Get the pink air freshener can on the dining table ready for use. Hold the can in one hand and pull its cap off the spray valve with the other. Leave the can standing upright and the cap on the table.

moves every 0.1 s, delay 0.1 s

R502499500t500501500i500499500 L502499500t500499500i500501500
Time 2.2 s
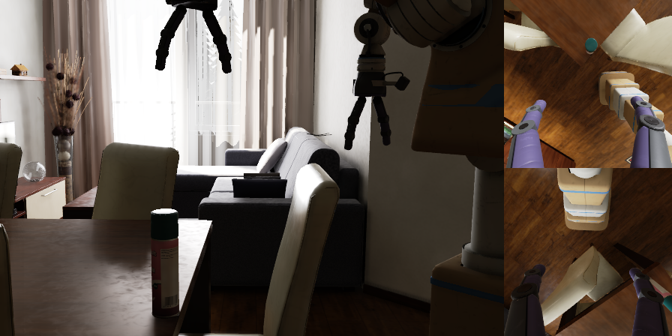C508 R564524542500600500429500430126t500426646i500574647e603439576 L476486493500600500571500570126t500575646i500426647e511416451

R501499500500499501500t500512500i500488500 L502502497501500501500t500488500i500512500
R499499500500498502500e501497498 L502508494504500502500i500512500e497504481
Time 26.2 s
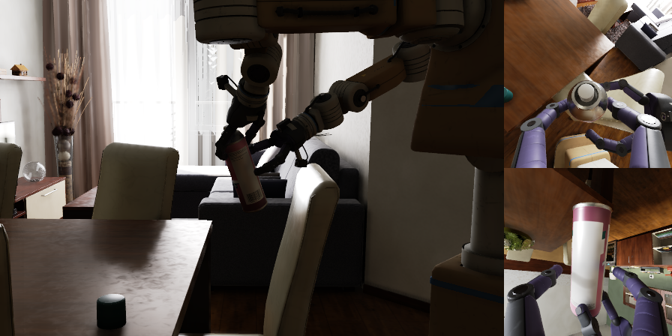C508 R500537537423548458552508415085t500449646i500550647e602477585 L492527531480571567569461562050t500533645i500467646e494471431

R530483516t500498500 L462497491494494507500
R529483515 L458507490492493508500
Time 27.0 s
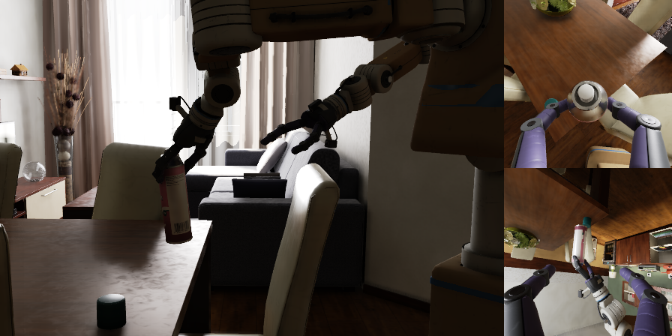C508 R519526547423548458552508415100t500442646i500558647e616464603 L458545523452576543559491580050t500533645i500467646e492476440

R505497502 L486547495494495506500
R504497501 L490547496
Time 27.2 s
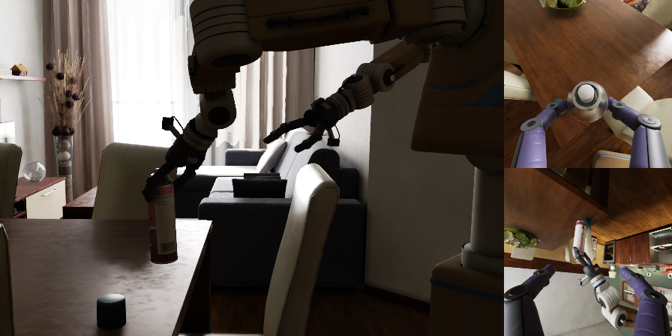C508 R520526547423548458552508415100t500442646i500558647e616464603 L454555522447576537556498583050t500533645i500467646e493481444

L495539497
R502498500 L498530497
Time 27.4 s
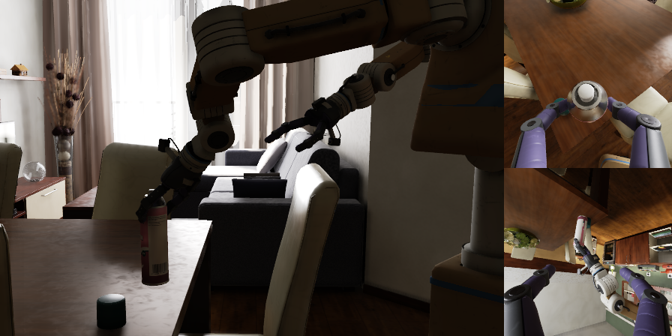C508 R520525548424548457552508415100t500442646i500558647e617464603 L451565522446576535555500584050t500533645i500467646e494486446

L501519499
L502514500
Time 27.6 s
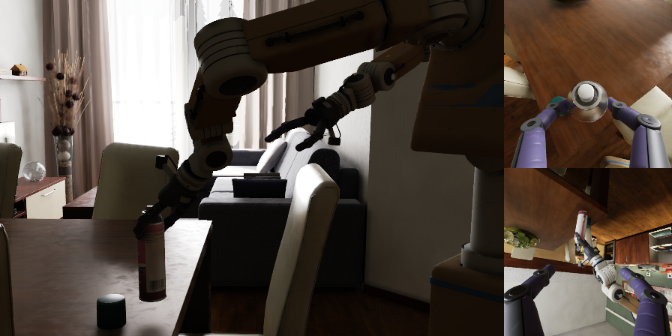C508 R520525548424548457552508415100t500442646i500558647e617464603 L450570521446576535555500584050t500533645i500467646e494487447

L502509500
L502505499
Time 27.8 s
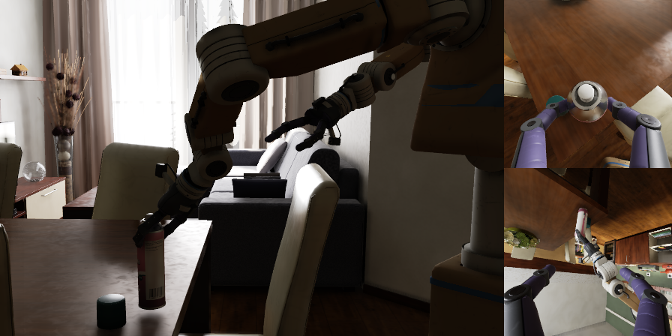C508 R520525548424548457552508415100t500442646i500558647e617464603 L450574522446576536555500584050t500533645i500467646e495489448

L502502499
hold
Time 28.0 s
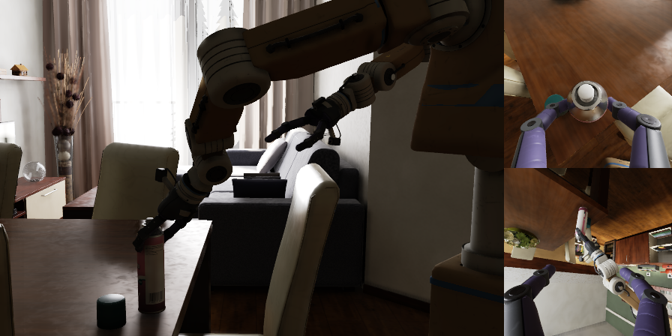C508 R520525548424548457552508415100t500442646i500558647e617464603 L450576521445576536555500584050t500533645i500467646e495490448

hold
hold
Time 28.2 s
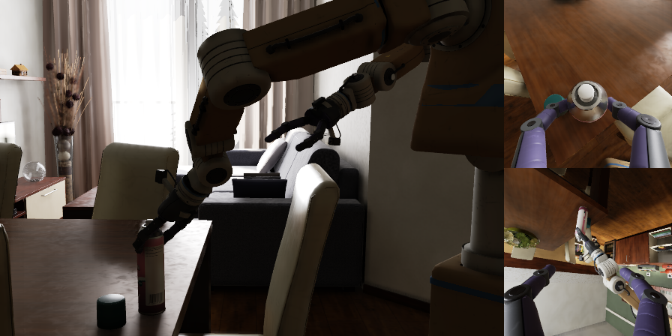C508 R520525548424548457552508415100t500442646i500558647e617464603 L450576521445576536555500584050t500533645i500467646e495490448

L502498500
hold
L502499500
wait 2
Lt500473491i500539485
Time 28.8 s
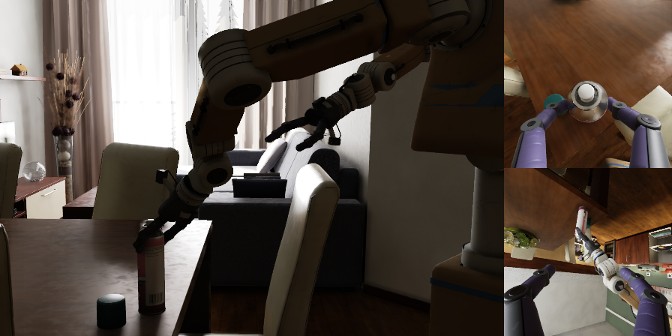C508 R520525548424548457552508415100t500442646i500558647e617464603 L450576521445576536555500584051t500534645i500466646e495490449

Lt500490498i500514497
Lt500501500i500499500
Lt500503500i500497500
Lt500505500i500496500
Lt500507500i500494500
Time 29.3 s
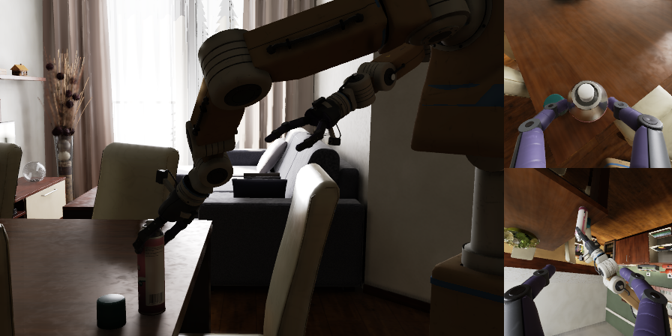C508 R520525548424548457552508415100t500442646i500558647e617464603 L451576521445576536555500584056t500536645i500464646e495490449

hold
Lt500502500
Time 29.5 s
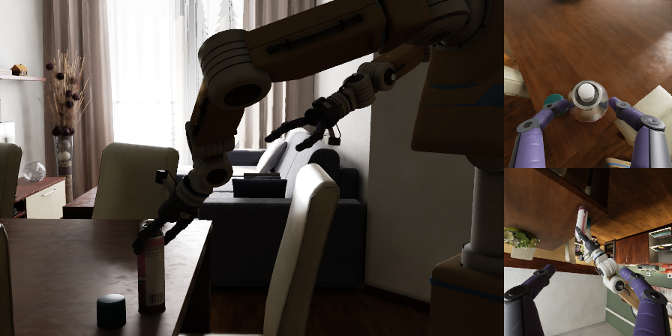C508 R520525548424548457552508415100t500442646i500558647e617464603 L450577521445576536555500584065t500541645i500460646e495490449

L502497500t500505501i500494501
L502491500t500516501i500483501
